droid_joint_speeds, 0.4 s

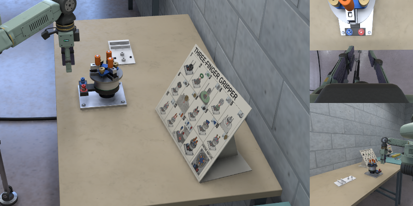R joints 80 107 -63 125 -60 101 -142, 556 -69 176, 0 0 -100, 25 -97 0, 40. Torso joints 617. Base. Camera 982 -1629 1139, -5 81 -58, 100 8 3

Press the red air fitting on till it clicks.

done
